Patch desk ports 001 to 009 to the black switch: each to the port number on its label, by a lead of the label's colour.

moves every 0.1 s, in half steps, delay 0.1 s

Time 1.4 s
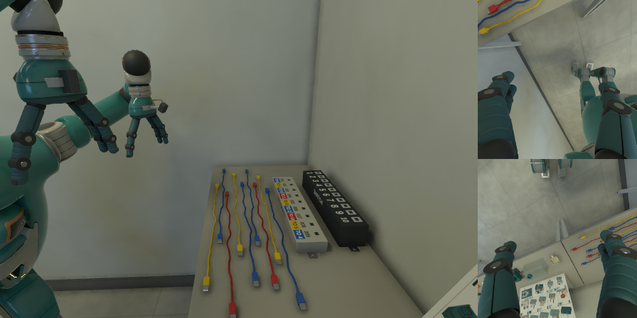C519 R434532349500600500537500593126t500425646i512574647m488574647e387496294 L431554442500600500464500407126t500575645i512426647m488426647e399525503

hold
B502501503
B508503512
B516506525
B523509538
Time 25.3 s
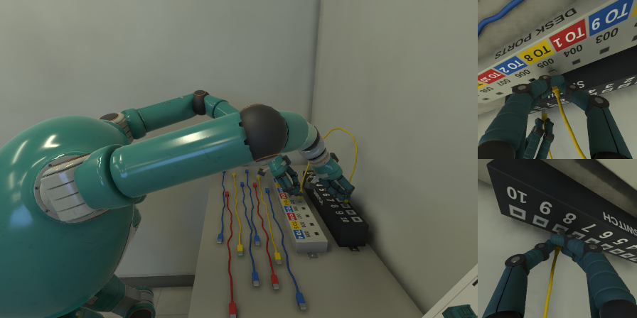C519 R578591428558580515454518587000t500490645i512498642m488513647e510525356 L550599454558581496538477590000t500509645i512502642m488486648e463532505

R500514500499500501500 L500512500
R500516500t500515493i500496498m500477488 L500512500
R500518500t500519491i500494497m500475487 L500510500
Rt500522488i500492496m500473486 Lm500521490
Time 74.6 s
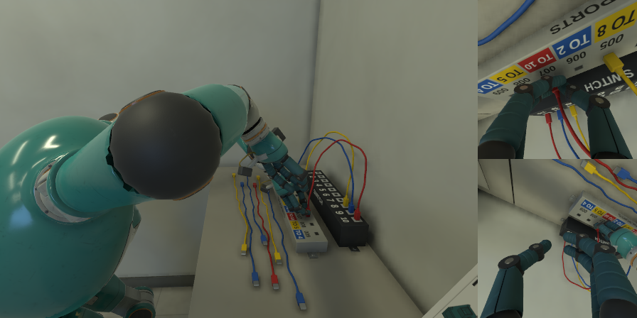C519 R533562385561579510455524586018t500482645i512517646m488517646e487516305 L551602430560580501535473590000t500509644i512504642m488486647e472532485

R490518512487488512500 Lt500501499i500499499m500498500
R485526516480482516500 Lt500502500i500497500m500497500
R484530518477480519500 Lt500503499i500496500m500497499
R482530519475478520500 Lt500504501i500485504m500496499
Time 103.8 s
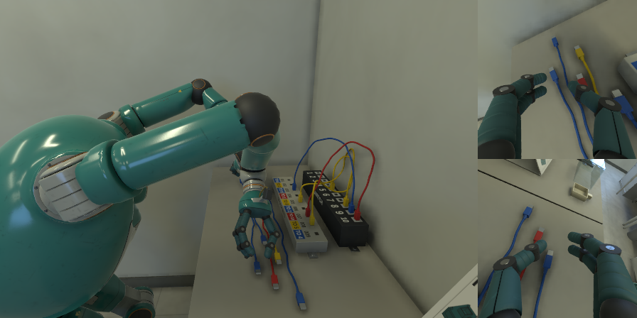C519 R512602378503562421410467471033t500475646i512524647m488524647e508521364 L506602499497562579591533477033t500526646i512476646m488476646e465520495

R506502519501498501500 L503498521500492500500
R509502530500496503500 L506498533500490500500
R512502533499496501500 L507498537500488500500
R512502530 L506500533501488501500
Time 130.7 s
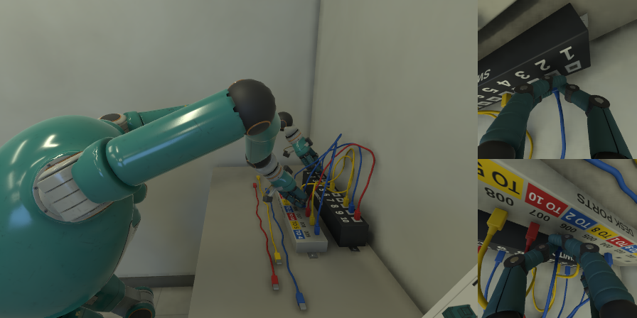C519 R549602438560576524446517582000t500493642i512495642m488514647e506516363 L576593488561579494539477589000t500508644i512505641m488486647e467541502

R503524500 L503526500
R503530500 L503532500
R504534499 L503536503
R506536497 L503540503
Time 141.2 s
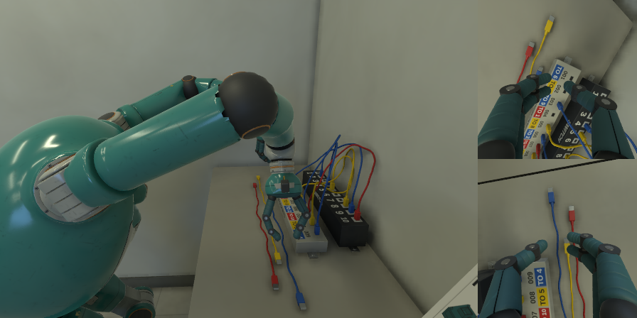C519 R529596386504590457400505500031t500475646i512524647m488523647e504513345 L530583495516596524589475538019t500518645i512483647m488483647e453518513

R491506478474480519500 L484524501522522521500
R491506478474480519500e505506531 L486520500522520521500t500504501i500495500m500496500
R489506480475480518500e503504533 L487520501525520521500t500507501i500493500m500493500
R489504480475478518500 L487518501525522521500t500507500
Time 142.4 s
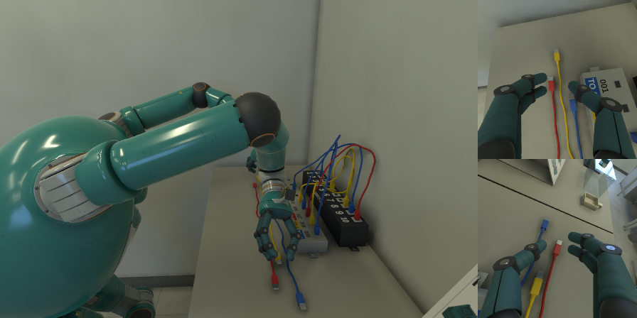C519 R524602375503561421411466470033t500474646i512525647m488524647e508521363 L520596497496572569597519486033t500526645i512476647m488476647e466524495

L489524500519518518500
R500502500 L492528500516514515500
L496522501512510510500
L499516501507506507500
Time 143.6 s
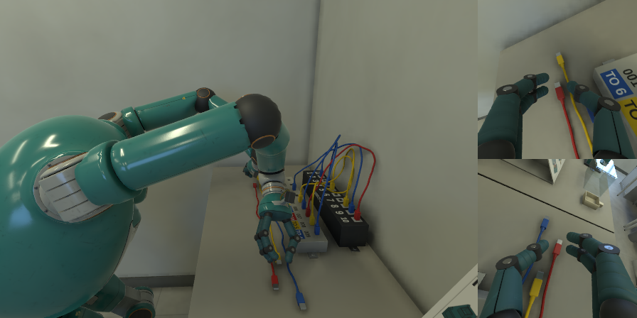C519 R524603375503562421410467471025t500479646i512521647m488520647e508522363 L517604501497561579592533478026t500523645i512480647m488479647e469528492

R493518496500506500500t500506498i500496499m500495499 L489522541i500503499m500502499
R495520494500506500500t500501500i500497500m500498500 L492524529500498500500t500490497i500509497m500508498
R495520494500506500500t500505498i500497499m500496498 L495526515t500498499i500502499m500502499
R493518496500504500500t500499500i500499500m500501500 L500526508t500493498i500505499m500506499
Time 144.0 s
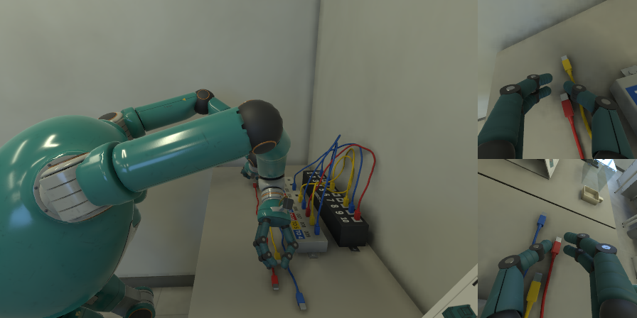C519 R522607374500561421409467474018t500483645i512518646m488517647e509524363 L515609509496561579592533479014t500516644i512486645m488484646e467530497

R494518497500504500500m500501500 L507518499t500503502i500496501m500498501
R496518498t500498501e501506504 L512510489i500496501
R499514499e500502506 L511502476
R500512500 L505500468
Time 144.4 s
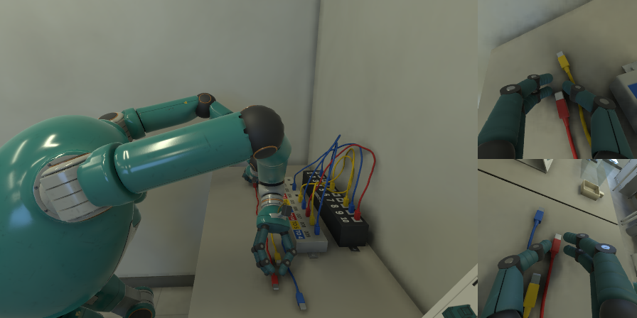C519 R521611373498561421409467477018t500482645i512517646m488517646e510527364 L517612507496561579592533479016t500517645i512484646m488484646e469533495

R500512500 L503500462
R501512501 L503500462t500502500
R500510500 L500500470t500503500
R500506500t500504500i500497500m500497500 L499502479t500497500i500503500m500503500
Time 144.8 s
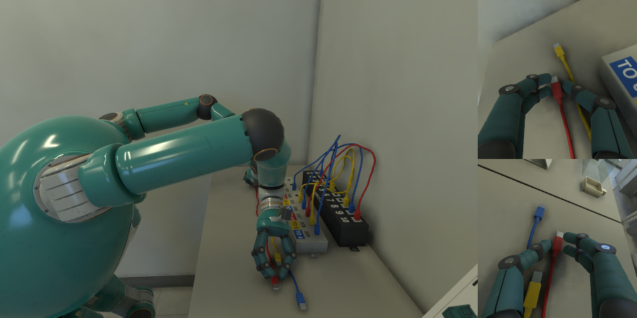C519 R522613373498561421409467477019t500482645i512517646m488517646e510528364 L517612500496561579592533479017t500517645i512483646m488484646e470534492

R500504500t500505500i500496500m500496500 Li500504500m500504500
R500504500m500496500 L500504497m500504500
R500504500t500505500i500496500m500496500 L500506500t500496500i500504500m500504500
R500504500t500504500i500496500m500495500 Lt500496500i500504500m500500501
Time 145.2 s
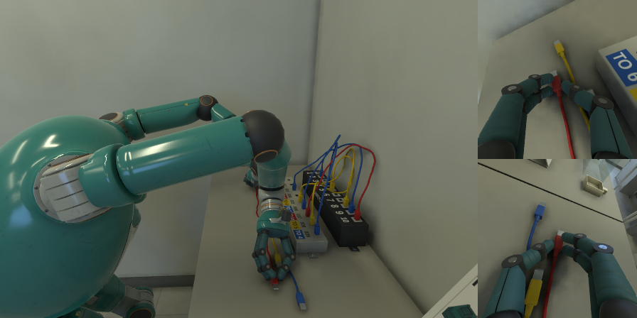C519 R522614373498561421409467477011t500486645i512514646m488514646e510529365 L517612498496561579592533479011t500514645i512486646m488486647e471535490

R500506500t500499500i500496500m500501500 Lt500501501i500504501
Ri500496500 L499506501i500504500m500500499
Ri500496500m500500499 Lt500503500i500505500m500501499
Ri500496501 Li500506500
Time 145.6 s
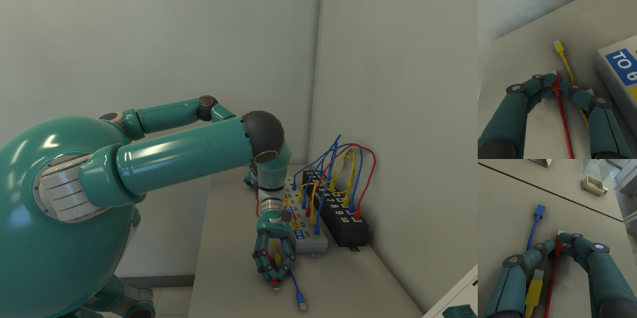C519 R522614373498561421408467477008t500488645i512509646m488515647e510529365 L517612498496561579592533479008t500513645i512491647m488485647e471535490

Ri500496500 Lt500488495i500509496m500511496
Rt500504498i500497498m500495498 Lt500476488i500517490m500521491
Rt500517492i500488493m500485494 Lt500468481i500522486m500528486
Rt500527484i500480488m500476489 Lt500472482i500517489m500529485
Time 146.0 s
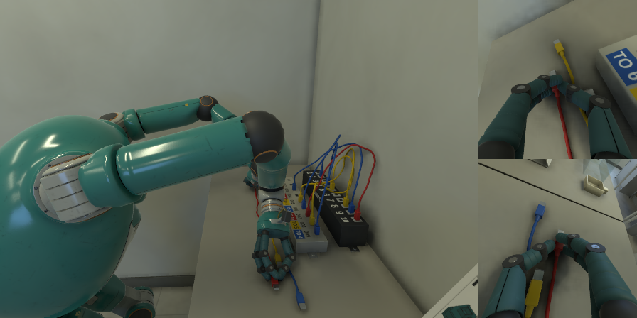C519 R522615373498561421408467477004t500489644i512505645m488515646e510529365 L517613498496561579592533479000t500508643i512501642m488486647e471535490

Rt500528482i500480488m500473486 Li500514491m500531484
Rt500526484m500471486 Lt500474483
Ri500486491 L499502501
R500498500t500524485 L499498501
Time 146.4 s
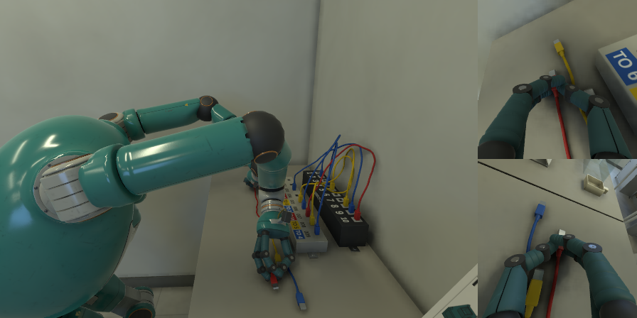C519 R522615373498561421409467477000t500493642i512497641m488515646e510529365 L517613498496561579592533479000t500507643i512503641m488485647e471535490

R499490499m500470485 L499488501
R497478500t500522487i500488493m500471486 L499472501t500477486i500512493m500530485
R497468503501502499500t500517491i500492496m500476489 L500460500497498497500t500482490i500508496m500526488
R500462506503504497500t500511495i500496498m500480491 L503454500493494496500t500487494i500504498m500522491
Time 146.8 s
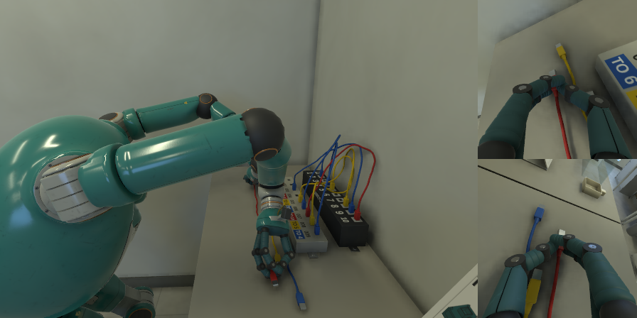C519 R521612373498561421409467477000t500493642i512497642m488515647e510528364 L517609498496562579592533479000t500507643i512503642m488485647e471533491

R502462511507508493500t500507497i500499499m500483493 L507452502488488490500t500491497i500501500m500518493
R505470517512512489500e492472488 L513458502484482482500t500491496i500501499
R508476523516516485500t500509496i500498499e492474491 L515464502481480480500
R510482529519518482500 L517466503478478479500t500488494i500503498m500519492
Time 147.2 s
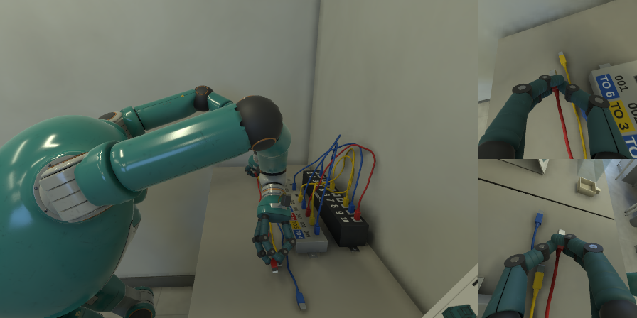C519 R522604376497567426405474481000t500492643i512499642m488515647e509522361 L519599498495570572597522486000t500509644i512501643m488485647e467527494

R512486530520518481500 L518468502477478478500
R512486530522520482500 L518468502477478478500
R512486530522520482500 L518466502477476478500
R512486530520520481500 L518466502477476478500e481480521
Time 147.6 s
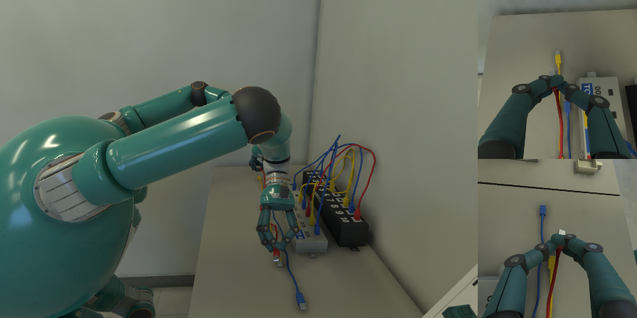C519 R524601383496578438401489492000t500492643i512499643m488515647e507518358 L522593498497582558600504500000t500508644i512501643m488485647e464523500

R510486531520520481500 L517468503477478478500
R510486531522520480500 L517468503477478478500
R510486529520518481500 L517468503477478478500
R510486529520518481500e491480487 L517466501477478478500
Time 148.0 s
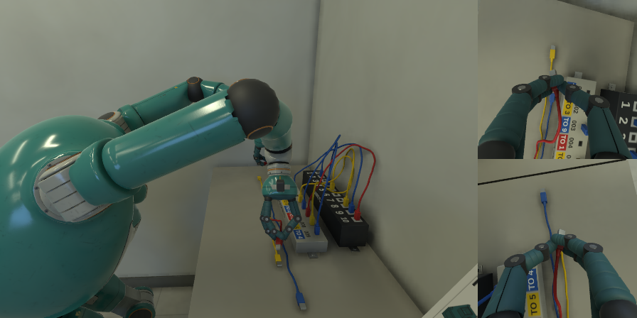C519 R526598390500587451400504507000t500492643i512499643m488515647e506515355 L526586499503590543598489518000t500508644i512501643m488485647e459519505

R510486531522520482500 L518464502477478478500t500489495
R510486531523520481500 L521458502477478478500
R510488537520520481500 L525454504477478478500
R511486547520520481500 L527452502478478479500
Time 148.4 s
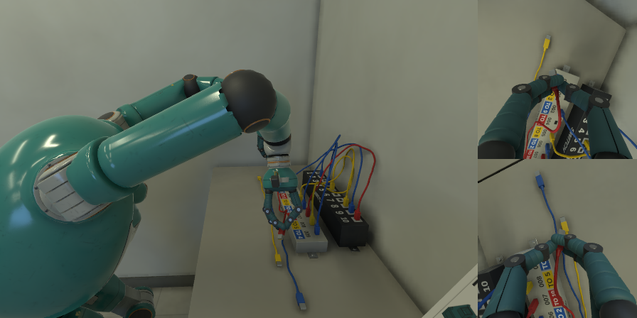C519 R529595399508594467405516525000t500492643i512499643m488515647e504511352 L531576499514596526589476539000t500508644i512501643m488485647e454517511

R511484558520520481500 L527450505477476478500
R510484570522518480500e492484527 L527450502477478478500
R509484577522518480500 L527448502477478478500
R509482580522520482500 L527450502477478478500
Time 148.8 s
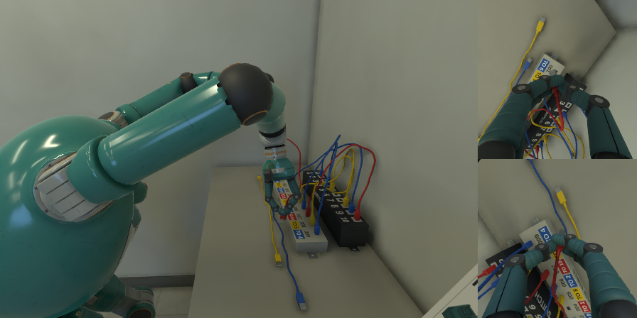C519 R531592411516596479411524540000t500492643i512499643m488515647e503510355 L537567499525596515578471555000t500508644i512501643m488485647e451516513

R510482578522520482500 L527450502477478478500
R510484578520520481500 L527450502477478478500
R509484580522520480500e488490546 L527452502477478478500
R509484580522520480500e486488549 L528458501478478479500
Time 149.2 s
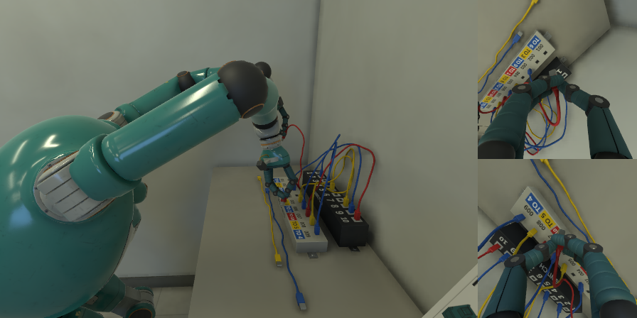C519 R533589429527596491422527556000t500492643i512499643m488515647e502508364 L543556499539592503563471572000t500508644i512501643m488485647e449514515

R510482578520518481500e486492549 L533478500481480480500
R510482578520518481500e484496550 L540506499484484482500
R509486577522520480500e484500550 L547538497486488488500
R510488575523520481500e484502553 L555560495490490490500
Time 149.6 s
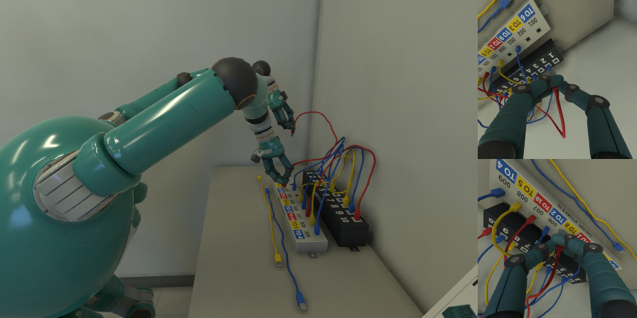C519 R535585446540592501435527571000t500491643i512499643m488515647e499507375 L551554499551586498548474584000t500508644i512501643m488485647e448515516

R515496566523518481500 L558574495492492491500
R521510552520518481500 L557580494492492491500t500488495i500504498m500521491
R526526533519518482500 L555578495492492491500t500485493i500507497m500524489
R532538517518516484500 L554574496493492493500t500488495i500504498m500521491
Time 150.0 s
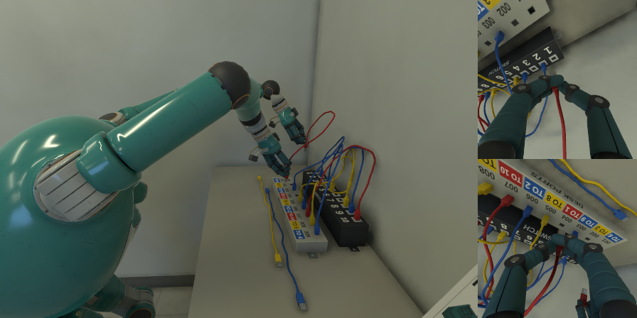C519 R540586460554584509452522585000t500491643i512499643m488515647e496509386 L565572498557582495540477589000t500509644i512502642m488486647e458527512

R534544507515514486500 L550568495495494494500t500484492i500506497m500523489
R530540505510508490500 L544560494496496496500t500489495i500502499m500519492
R523530504506504495500e504518513 L533542497499498496500
R515520502 L521526499
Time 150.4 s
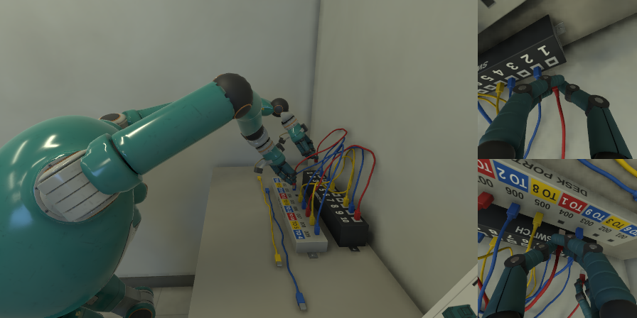C519 R546594462560579511459518590000t500491643i512499643m488515647e497514389 L574584497560580495537479591000t500509644i512502643m488486647e463535507

R507510502 L510512499
L504506499
hold
R500500500
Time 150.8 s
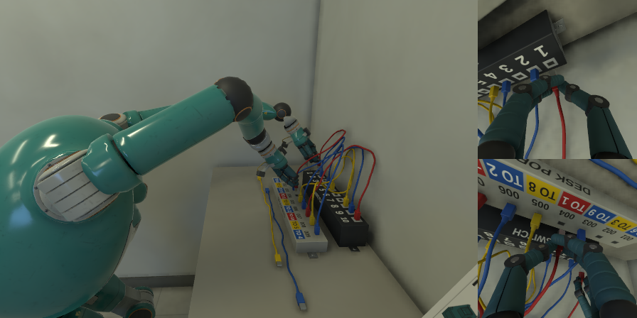C519 R547596462561579511460518590000t500491643i512499643m488515647e497516390 L576586497560580495536478591000t500509644i512502643m488486647e466539504

hold
L500500500
hold
Rt500509497i500497499m500482493
hold
R500504500 L500504500
R501510499499498499500t500511495i500496498m500483492 L500510500500502500500
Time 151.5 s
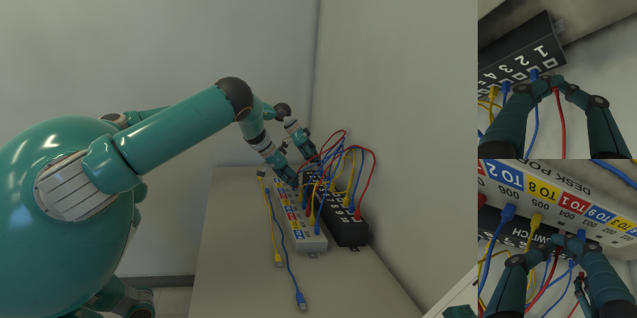C519 R547596462561579511460518590000t500491644i512498643m488514647e497516390 L576586497560580495536478591000t500509644i512502643m488486647e466539504

R503516497499496496500 L501516499499504499500
R503518497499496496500 L501520499
R502518496500496497500 L500520500500502500500
R501514499 L500514500500502500500
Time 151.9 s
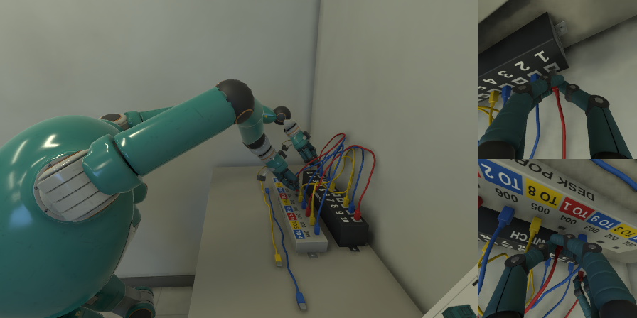C519 R548599461562577512458520589000t500491644i512498643m488514646e498517390 L576590497561579493538478590000t500509644i512502643m488486647e466541504

R501512499 L501512499
R500512500 L500512500
R500512500 L499512499
R500512500t500513494i500495498m500482492 L500512500t500488495i500504498m500521491
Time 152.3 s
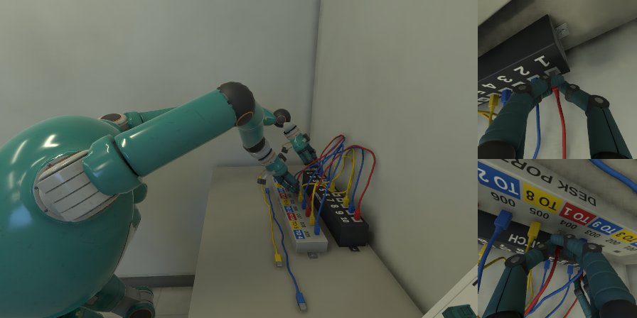C519 R548601461563577513458520588000t500491644i512498643m488514646e498518390 L576592497561579493538478590000t500509644i512502643m488486647e466542504

R500510500t500517492i500493496m500479491 Lt500484492i500506496m500524488
Rt500520490i500490495m500477489 L501508499t500481490i500509495m500526487
Rt500523487i500489493m500474487 Lt500478487i500511493m500528485
Rt500525485i500487492m500472485 L500506500t500475485i500513492m500530483
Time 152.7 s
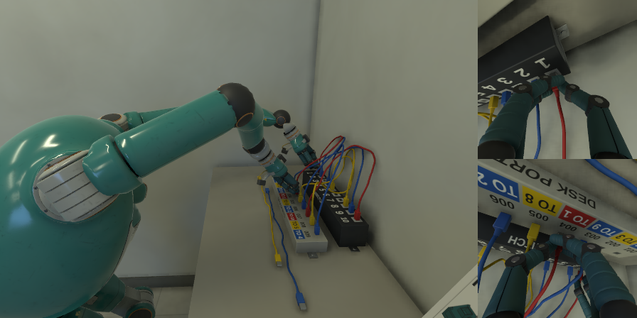C519 R548602461563577513458520588000t500491644i512496642m488514646e499519391 L576593497561579493538478590000t500508644i512503642m488486647e466543504

Rt500528482i500485490m500469483 Lt500473483i500514491m500533481
R500508500 L500510500
R500514500t500527483 L501514499
R501520501i500487491 L501520499
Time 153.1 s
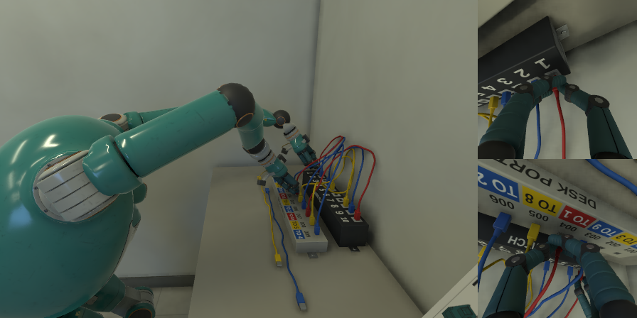C519 R548602461563577513458520588000t500492644i512495641m488514646e499519391 L576593497561579493538478590000t500508644i512505641m488486647e466543504

R503526500 L503526500
R503532500 L503532500
R501536499 L503534500
R501536499t500529481m500472486e500514511 L503530500
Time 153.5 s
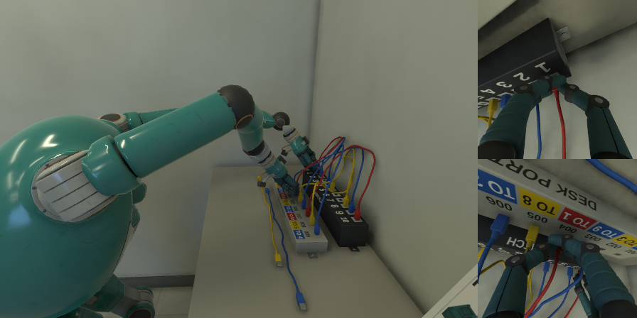C519 R548604461564576514458519589000t500492644i512495641m488514646e499521391 L576594497562578493538478590000t500508644i512505641m488486647e466544504

L503530500
R501526499 L503528500t500471481m500530485
R501520499 L503522500
R500514500 L503516500
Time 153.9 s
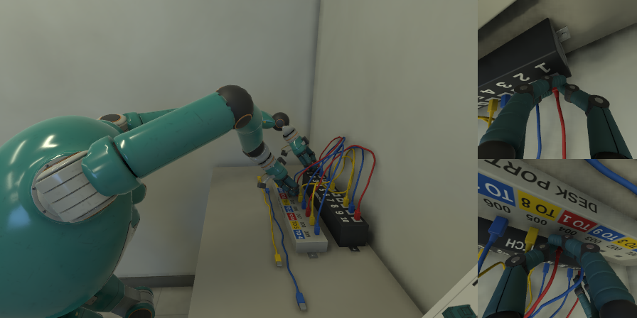C519 R548604461564576514458519589000t500493643i512495641m488514646e499520392 L576594497562578493538478590000t500507643i512505641m488486647e466544505

R499508499 L501510499
R497504500 L501504499
R497500500 L501500499
R497498500 L500498497
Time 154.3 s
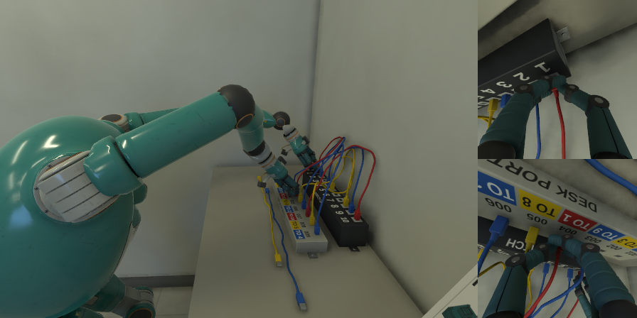C519 R548604461563577513458519588000t500493643i512495641m488515646e499520391 L576594497561579493539479590000t500507643i512505641m488485647e466544505

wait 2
Rt500522487i500490494m500477490 Lt500478487i500510494m500524489
Rt500508496i500496498m500492497 Lt500492496i500503498m500509497
Rt500499500i500501500m500501500 L501500499t500501500i500499500m500499500
Rt500498500i500502500m500502500 Lt500502500i500498500m500498500
Rt500498500i500503500m500503500 Lt500503500i500497500m500497500
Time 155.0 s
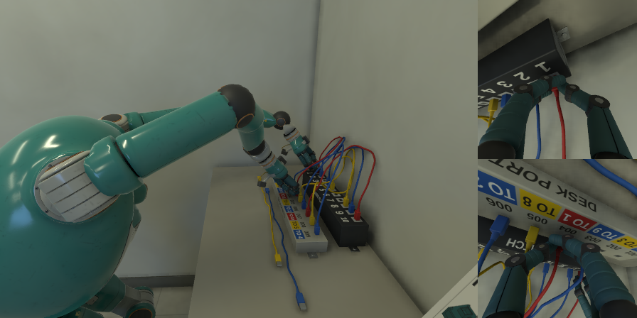C519 R548604461562577513458520588000t500491644i512496642m488516647e498519391 L576594497561579493539479590000t500509644i512504642m488484648e466543505

Rt500497500i500504500m500503500 Lt500503500i500496500m500496500
Rt500495501i500515503m500504500 Lt500505500i500486503m500496499
Rt500494501i500516504m500503500 Lt500506501i500484504m500499499
Rt500495501i500514504m500499500 Li500486504m500502499
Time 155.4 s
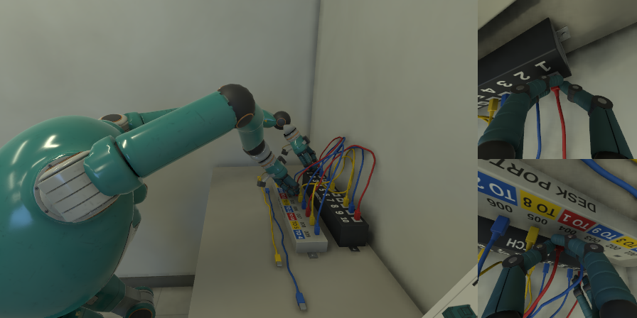C519 R548604461562577513458520588006t500487644i512501642m488519647e498519391 L576594497561579493539479590006t500513644i512499642m488481647e466543504

Ri500509503m500497500 Lt500503501i500491503
Ri500505501 Lt500502501
Rt500499501i500504501 Li500497501
Ri500504501
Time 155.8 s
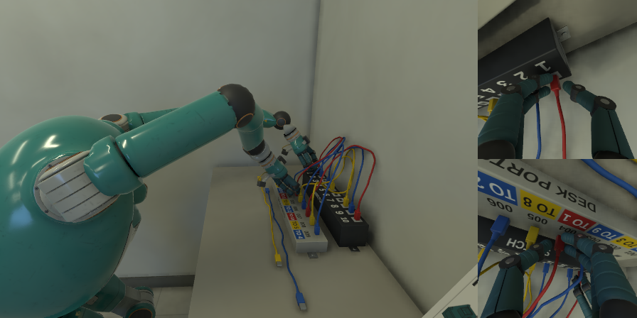C519 R548604461562577513458520588017t500483645i512515646m488518647e498519391 L576594497561579493539478590017t500518645i512484646m488482646e466543504

Rt500499500i500504501
Ri500504501
R494494500499500501500i500504501 L494496500
R487484498497498503500i500504501 L487486501e490478515
R473464495491494505500i500502500 L477468505
R459448489487488509500i500499500 L466454504501502501500
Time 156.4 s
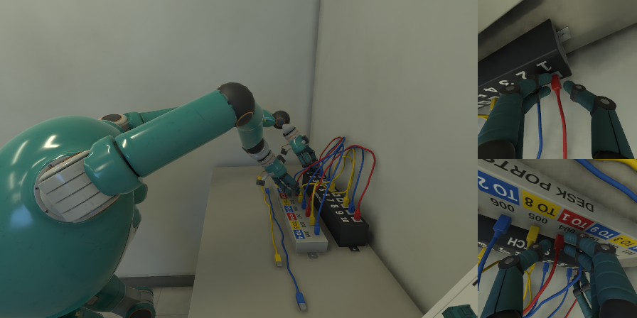C519 R546602461561578512457520588020t500482645i512518647m488518647e498518391 L575593497561579493539478590018t500518645i512483647m488482646e465541506

R455448479483484514500 L453440505504504504500
R463458466478480518500 L445428505505506506500
R476478454477480519500e503476462 L439422508507508507500
R487492442477480519500e507484458 L437418509507508507500
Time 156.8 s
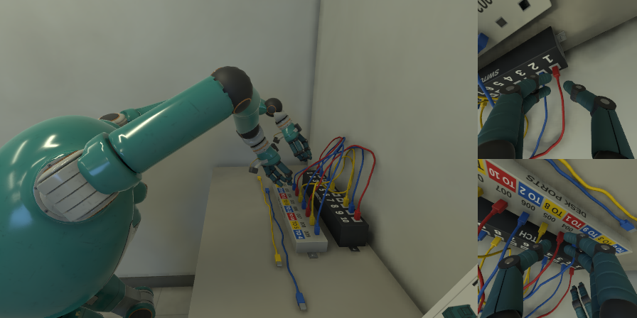C519 R537591455551585508443527578019t500482645i512518647m488518647e497509382 L564578498558581494542476588018t500518645i512483647m488482646e455528516

R492504436475478518500e513494455 L437418509508508509500
R494506435475478518500e514500457 L439424508508508509500
R494508435477480519500e513502461 L446448509512512510500
R495508433475480520500 L453478514516516515500
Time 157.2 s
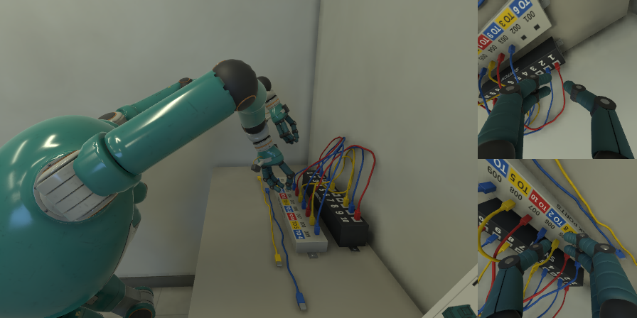C519 R535592443541591501430531564019t500482645i512517647m488518647e499508375 L552563500554584495547474584018t500518645i512483647m488482646e448520520

R495506436474478519500 L464510514519518518500
R495506436475478518500 L471532516521520519500
R494506435477478519500 L472540517523522519500
R492508436477480519500e505502476 L471542516525522521500
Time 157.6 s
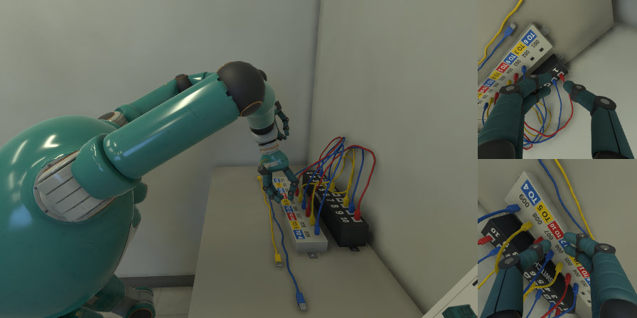C519 R534593428529595489416531546019t500482645i512517647m488518647e502509367 L543563503543590501561470573018t500518645i512483647m488482646e445517521

R492508442475480518500 L471544516525522521500
R493506449475478518500 L471544516522522521500
R494506459475478520500 L472544517522522521500
R494504470477480519500 L472544517525522521500
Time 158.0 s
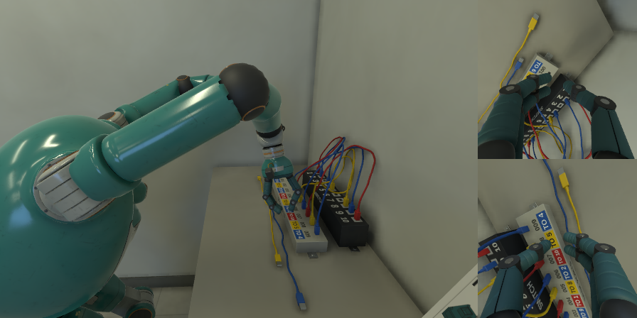C519 R532595414518595474406524524019t500482645i512517647m488518647e504511363 L535573507528595512579470554018t500518645i512483647m488482646e447519520

R495504477475480518500 L471544516525522521500
R494506479475478518500t500496500i500504500m500504499 L473540515523522519500
R495506480475478518500t500493500i500507500m500507499 L478536512523522519500
R494506479475478518500m500506500e500510527 L484530509523522519500
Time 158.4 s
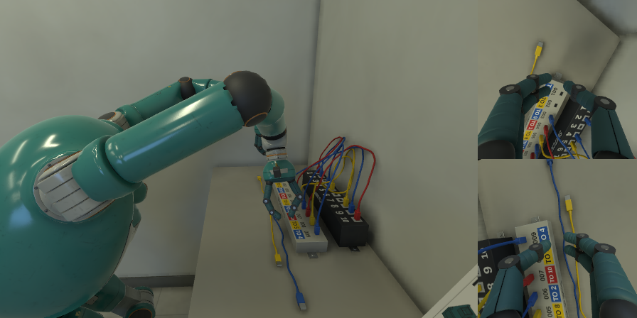C519 R531595409511592461401515507020t500481645i512518647m488518647e504513366 L530581511518595524589474537018t500518645i512483647m488482646e448520519

R495506477475480518500e499510525 L490524507523522519500
R495504480477480519500e501512524 L493522504522522521500t500505500i500495500m500496500e524498473
R494506479477478519500 L494520505523522522500t500508500i500492500m500493500
R494504479477478516500 L496518504523522519500
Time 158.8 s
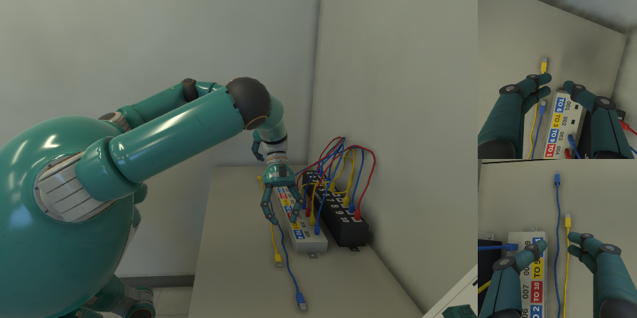C519 R530597404506584446401501490032t500475645i512524647m488524647e505516371 L527587513509592537597484518020t500519645i512482647m488482646e452521515

R494506479475478518500 L493522504523522519500t500504500m500496500
R492506480475480518500 L493520504523522519500
R492508480478480518500 L491520505523522519500
R494508481478480518500 L493520504523524519500
